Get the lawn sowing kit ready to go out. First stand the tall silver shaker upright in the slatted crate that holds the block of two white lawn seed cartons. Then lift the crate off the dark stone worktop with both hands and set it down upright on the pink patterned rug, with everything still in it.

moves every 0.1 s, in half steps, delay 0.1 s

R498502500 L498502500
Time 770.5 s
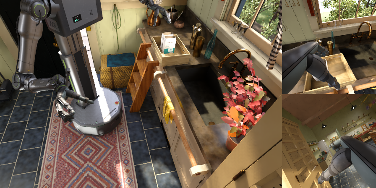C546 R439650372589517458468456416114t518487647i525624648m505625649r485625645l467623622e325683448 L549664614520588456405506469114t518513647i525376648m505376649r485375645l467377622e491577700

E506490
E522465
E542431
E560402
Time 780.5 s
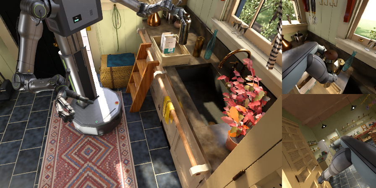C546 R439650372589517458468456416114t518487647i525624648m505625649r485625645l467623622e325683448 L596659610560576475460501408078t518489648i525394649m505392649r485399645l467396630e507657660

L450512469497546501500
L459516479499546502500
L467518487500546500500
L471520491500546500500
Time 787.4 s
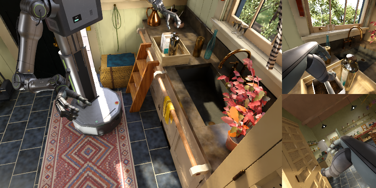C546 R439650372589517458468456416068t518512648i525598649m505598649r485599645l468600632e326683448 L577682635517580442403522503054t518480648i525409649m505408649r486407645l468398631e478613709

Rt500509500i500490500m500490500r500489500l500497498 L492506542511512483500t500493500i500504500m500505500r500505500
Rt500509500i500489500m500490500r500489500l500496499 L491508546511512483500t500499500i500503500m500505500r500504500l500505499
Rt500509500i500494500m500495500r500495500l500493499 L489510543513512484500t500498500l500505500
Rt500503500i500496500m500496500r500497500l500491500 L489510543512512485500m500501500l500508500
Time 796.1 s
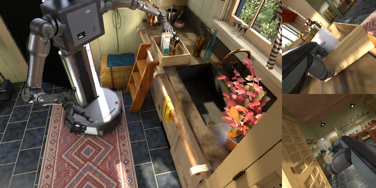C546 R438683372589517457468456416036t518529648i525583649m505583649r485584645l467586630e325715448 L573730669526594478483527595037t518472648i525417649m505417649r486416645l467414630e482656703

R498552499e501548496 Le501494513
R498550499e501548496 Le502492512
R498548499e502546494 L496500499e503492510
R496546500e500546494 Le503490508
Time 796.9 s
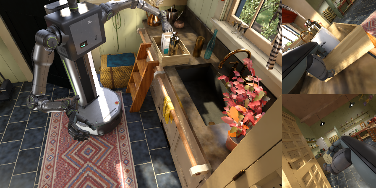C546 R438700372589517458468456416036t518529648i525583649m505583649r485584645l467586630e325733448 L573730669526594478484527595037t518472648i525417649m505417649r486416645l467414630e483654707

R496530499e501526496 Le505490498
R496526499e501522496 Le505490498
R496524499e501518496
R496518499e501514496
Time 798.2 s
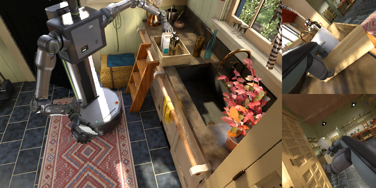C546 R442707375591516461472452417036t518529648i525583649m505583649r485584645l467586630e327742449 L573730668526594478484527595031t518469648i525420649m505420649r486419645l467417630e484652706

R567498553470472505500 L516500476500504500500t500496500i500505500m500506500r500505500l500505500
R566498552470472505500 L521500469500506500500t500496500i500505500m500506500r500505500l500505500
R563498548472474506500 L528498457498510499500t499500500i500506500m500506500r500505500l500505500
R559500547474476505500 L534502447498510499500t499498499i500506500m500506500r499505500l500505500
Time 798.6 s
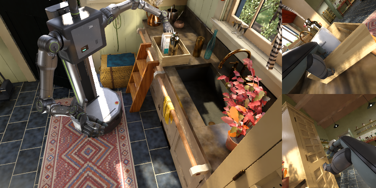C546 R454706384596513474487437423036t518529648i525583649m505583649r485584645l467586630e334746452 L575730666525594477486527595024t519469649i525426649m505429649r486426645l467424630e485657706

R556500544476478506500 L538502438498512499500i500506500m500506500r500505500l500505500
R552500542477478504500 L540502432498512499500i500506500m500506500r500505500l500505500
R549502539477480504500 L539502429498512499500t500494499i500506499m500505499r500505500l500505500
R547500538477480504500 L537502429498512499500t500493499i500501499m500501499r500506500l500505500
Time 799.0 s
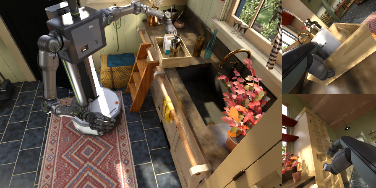C546 R465705393598513485499426433036t518529648i525583649m505583649r485584645l467586630e342748454 L582730656523594475492527596021t518474649i525434650m505436650r485432645l467430630e491668701

R542502534479482505500 L533502433498512499500t501486498i500503499m500501499r500507500l500507500
R537502532481484503500 L528502440498510499500t502475494i500507497m500503498
R534504528483486504500 L525502441497510501500t503465490i499513495m501506497
R537506532483484504500 L525500437497510501500t503469489i499511495
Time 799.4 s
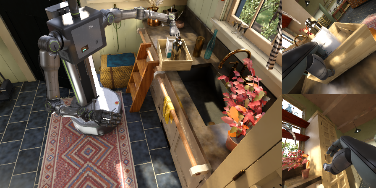C546 R474704401599514494508418444036t518529648i525583649m505583649r485584645l467586630e348748454 L588730645521594473499528596011t518468648i525440648m505439648r485440645l467437630e499678693

R544504537481482505500 L527498431497512501500t503469489i499511495m501507497r501505498l501504499
R550502541478480506500 L528498425496512499500
R553502545476478508500 L526498422496512500500
R556500550474478507500 L525498422496510500500
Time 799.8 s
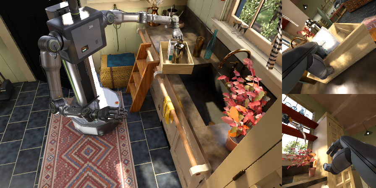C546 R482705408599517502516412455036t518529648i525583649m505583649r485584645l467586630e355748454 L593731634519594471506528596006t519465648i524441647m506441648r485440645l467437631e507685683

R558502553472476506500 L522498423497510501500
R565500558469474507500 L520498422497510501500
R570498562468472509500 L518498421497510501500
R574498568466472510500 L518498421496510500500
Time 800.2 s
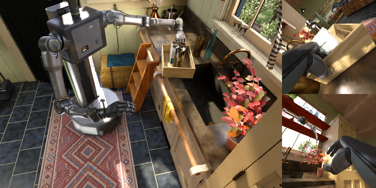C546 R493705418597522512525407474036t518529648i525583649m505583649r485584645l467586630e366747453 L597731621516594469513529595006t519465648i524441647m506441648r485441645l467438630e514689671

R578498574464470509500 L516498420496510500500
R582496580461468511500 L515498420497510501500
R587496584459466512500 L511498418497510501500
R590496587456466513500 L511498418497510501500
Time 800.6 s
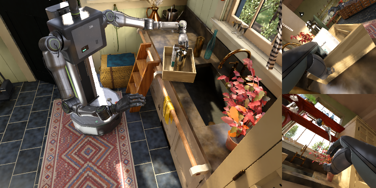C546 R507705432592531523532405500036t518529648i525583649m505583649r485584645l467586630e381744452 L601731608513594468519530594006t519465648i524441647m506441648r485441645l467438630e521692659

R591496592456466513500 L508498419496510500500
R589494595455466515500 L506498419496510500500
R589494595455466515500 L504498420497510501500
R588492597455466517500 L501498421497508501500
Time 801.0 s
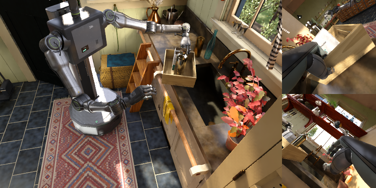C546 R524705448583546531536412532036t518529648i525583649m505583649r485584645l467586630e402736453 L603731594511593466525530592006t519465648i524441647m506441648r485441645l467438630e526692647

R588492599453468516500 L499498426497508501500
R584490602452468518500 L497498437497506501500
R581490605450470517500 L497498447497506501500
R577492606450472517500 L497498460497504501500
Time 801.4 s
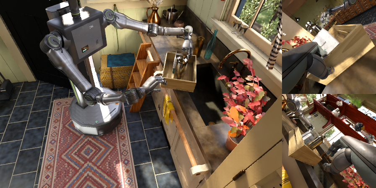C546 R539704466572562531534429562036t518529648i525583649m505583649r485584645l467586630e423723458 L604731582509593465530531590006t519465648i524441647m506441648r485441645l467438630e530692637

R572496606450474517500 L495498468
R563502600450476519500 L495498481t501470490i500513495
R554508592452478518500
R541514581457480517500
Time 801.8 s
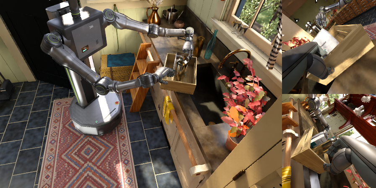C546 R553705484559578521528456585036t518529648i525583649m505583649r485584645l467586630e442706468 L604731576508593465532531590006t519465648i524441648m506441648r485441645l467438630e531692632

R528516565464484514500
R514510540477490508500
hold
hold
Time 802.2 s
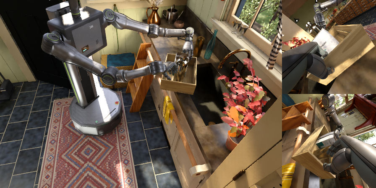C546 R559708496550586508522479595036t518529648i525583649m505583649r485584645l467586630e452694477 L604731576507593465532531590006t519465648i526441648m506441648r486441645l467438630e531692632

hold
hold
R496500500
hold
R503512499498500499500
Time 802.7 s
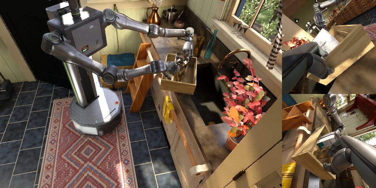C546 R559708496550586507521480596036t518529648i525583649m505583649r485584645l467586630e453693478 L604730576507593465532531590006t519465648i526441648m506441648r485441645l467438630e531692632

R514528497496498499500 L496500500
R520554497496496500500 L497500503
R523576496496496500500 L498502506
R516588498 L499502508
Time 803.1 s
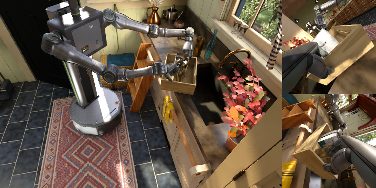C546 R562714496550587506520482596036t518529648i525583649m505583649r485584645l467586630e454691478 L604731576507593465532531589006t519464648i526440648m506441648r485441645l467438630e531692632

R505588498 L501502509
R497572501 L501504509
R495554502 L501504509i497515493l501504499
R497532503
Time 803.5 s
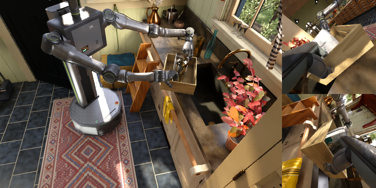C546 R564728495550587506519483597036t518529648i525583649m505583649r485584645l467586630e454691479 L604731576507593464532532589006t520463648i526440649m506440648r485440645l467437631e531691632

hold
R497504501 Lt500473490i501517492m500508496
hold
hold
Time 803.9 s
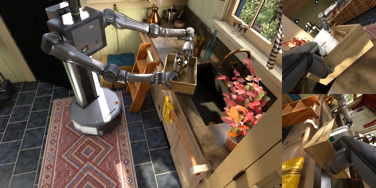C546 R564731495550587505519483597036t518529648i525583649m505583649r485584645l467586630e454692480 L604731576507593464533532589006t520463648i528440649m506440648r485440645l467438631e531691631

L497504507i494514493
hold
hold
R495498502 Li498517492r501505498l502505498
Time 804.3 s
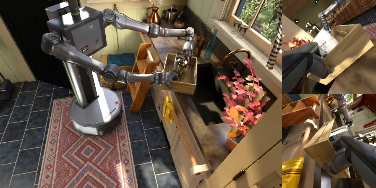C546 R564731495550587505519483597036t518529648i525583649m505583649r485584645l467586630e454692480 L604731576508593464533531589006t519463648i524439649m505440648r485440645l467437631e531691632

L498502506
R494498504
hold
Li503518492l502504498
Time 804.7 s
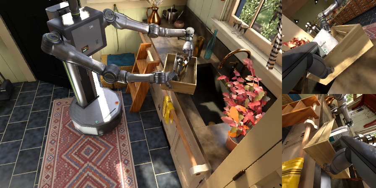C546 R564731496550587505519483597036t518529648i525583649m505583649r485584645l467586630e454692480 L604731576507593464533531589006t519463648i520439648m505440648r485440645l467438631e531691632

hold
Rt500502500i500499500m500498500r500498500l500498500
Rt500505500i500496500m500495500r500495500l500495500 L497502507t498473490i496515493l500503499
Rr500495500l500495500
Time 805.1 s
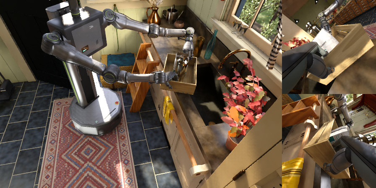C546 R564731496550587505519483597034t518530648i525582649m505582649r485582645l467584630e454693480 L604731576508593465532531589006t520463648i529440649m505440648r486441645l468438630e531691632

R496500500t500504500i500496500m500495500r500495500l500495500
Rt500504500i500496500m500495500r500495500l500495500
Ri500496500m500495500r500495500l500495500 Li496516492l501504499
Rt500503500i500496500m500495500r500495500l500495500
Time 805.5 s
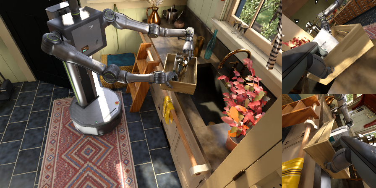C546 R564731496550587505519483597022t518536648i525577649m505575649r485575645l467577630e454692480 L604731576507593464533531589006t519463648i527439649m505440648r486440645l467437630e531691632

Rt500504500i500496500m500495500r500495500l500495500
Ri500496500m500495500r500495500l500495500 Li499518492
Rt500504500i500496500m500495500r500495500l500495500
Rt500504500i500496500m500495500r500495500l500499500
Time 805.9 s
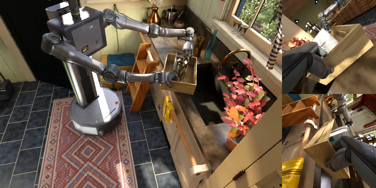C546 R564731496550587505519483597013t518539648i525572649m505569649r485569645l467571630e454692480 L604731577508593464533531589006t519463648i527439649m505440648r486440645l467437631e531691632

Rt500499500i500496500m500495500r500500499 Li495516492
Ri500496501m500500499l501501500
Ri500496500m500500499
Ri500494500 Li497518491l502504498
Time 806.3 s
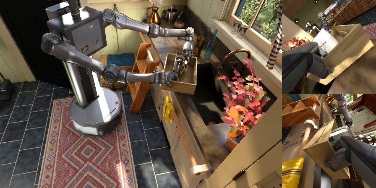C546 R564731496550587505519483597010t518539648i525567650m505567649r485569644l467572630e454692480 L604731577508593464532531589006t519463647i526439649m505440648r486440645l467437631e531691632

Rt500507498i500496498m500497499l500499500
Rt501519494i499491496m500494498r500499500
Rt503528489i499486493m501492496r500498499l500498499
Rt503529489i499484493m501491496r500497499l500498499 Ll501503499
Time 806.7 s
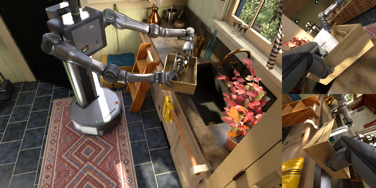C546 R564731496550587505519483597005t518542647i525565649m505566649r485569644l467571630e454692480 L604731576507593464532531589006t519463648i528440649m505440648r486440645l468437630e531691632

hold
R494498500500502500500 L497502507
R493498495501504503500r501497499 L497502512499494504500
R493498491501508503500 L500502517500488504500
R491498484502510505500 L501502524502484507500
R490498477502512507500 L503502531503480510500t499474491m500509495r501506497
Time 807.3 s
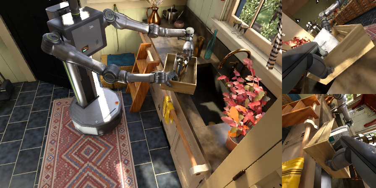C546 R564731496549587505521483596005t518543647i525565649m505567649r485569644l467572630e454693480 L604731577507593464530532590006t519463647i528439649m505440649r485440646l468436631e531692633

R489498472503514508500t503526490i498483493m501489495r500495498 L503502536503478510500t502472489i495513494m500508496r500506497l499504499
R489500468502514507500t503526489m501489495r500496498l500497499 L506502539503478510500
R488500465502514507500 L506502539503480508500
R488500465m500487494r501494498l500495499 L507502537
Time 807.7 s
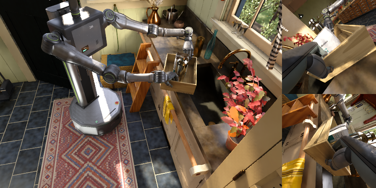C546 R564731495546589504526483595005t517547647i524568650m505571651r485574645l468577630e453693480 L604731578507594465522533592005t517459646i525436650m504435650r484434647l467429632e529694636

R490498466r501493498l500495499 L508500535502486505500
R489496468 L508498535t504477491i500518492m501513494r503511495
R488492470r501492497l500495499 L508494533
R488488470 L506490533
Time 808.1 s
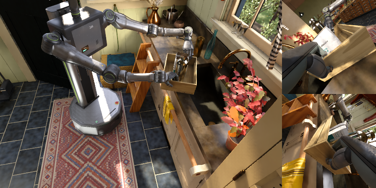C546 R564731494545589503528483595005t517550645i524572651m504574652r485578646l468581631e454692480 L604731579506594466520532593005t517457646i525435650m504434651r484432648l467427633e529694637

R488484470t504519491r501492497l499495499 L505486530
R487482469l499496499 L505482530r501510496
R487480469 L506478528
R487480469r500492497l500496499 L506474528
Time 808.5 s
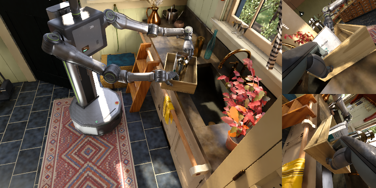C546 R564729495544590503528483595005t517552645i524573651m504576652r485580646l468584630e454692480 L604730579505594467519532593005t519457646i527435650m504434651r485432647l468427633e529694638

R487480469l500496499 L507470526499488502500
R487478469l500497500 L507468526
R486476471r501492497 L507468526
R486474471l500497500 L507466526
